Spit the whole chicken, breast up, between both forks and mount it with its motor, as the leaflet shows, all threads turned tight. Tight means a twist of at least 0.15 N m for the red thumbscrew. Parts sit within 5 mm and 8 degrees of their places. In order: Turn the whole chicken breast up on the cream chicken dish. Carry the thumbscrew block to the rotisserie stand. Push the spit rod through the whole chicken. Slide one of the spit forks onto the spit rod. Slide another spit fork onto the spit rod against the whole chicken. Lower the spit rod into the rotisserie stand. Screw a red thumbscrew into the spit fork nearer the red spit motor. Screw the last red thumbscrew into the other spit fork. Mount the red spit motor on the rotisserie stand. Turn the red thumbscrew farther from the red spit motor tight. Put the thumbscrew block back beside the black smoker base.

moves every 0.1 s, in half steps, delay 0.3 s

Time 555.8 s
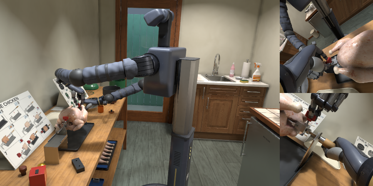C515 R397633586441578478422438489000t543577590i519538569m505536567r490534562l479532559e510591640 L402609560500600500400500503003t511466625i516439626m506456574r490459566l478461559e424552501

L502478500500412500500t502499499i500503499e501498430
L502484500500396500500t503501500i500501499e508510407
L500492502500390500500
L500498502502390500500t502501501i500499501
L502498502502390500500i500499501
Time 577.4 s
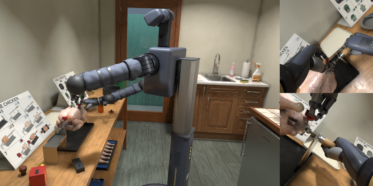C515 R397633586440577480423437489000t546577589i520538569m505537567r491534562l480533559e511591639 L403608560500600500592500461003t516466625i515439626m506456574r490459566l478461559e431554470

L496498500502574500500t494500499i500503499
L494498499502574502500t493500500
L492498499502574502500t492500500
L490498501502562502500t491501500
L490498501502548502500t488503501i500499501
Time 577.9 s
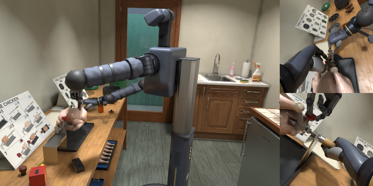C515 R397633586440578480422438489000t546577589i520538569m505537567r491534562l480532559e510591639 L404608560501600499536499407002t519465624i516441625m506456574r490459566l478461559e433547462

L490498503500540502500t486504501
L490500503500538502500t485505500
L488500503500536502500t483505500e489502525
L488500501500536502500t482506500e487500528
L486500501500538502500t481508500
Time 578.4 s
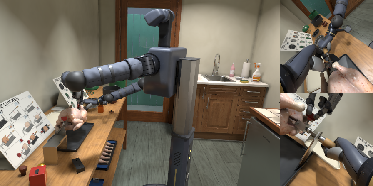C515 R397634586442579480422439488000t546577589i520538568m506537567r491534562l480532558e509589640 L404608560500600500484500401000t522462624i516441626m506456574r490459566l478461559e431549467

L486500501500538502500t481510500
L486500503500536502500t481512500
L486502503500536502500t482515501
L486502501500536502500t484518502
L486502501500536502500t485521503
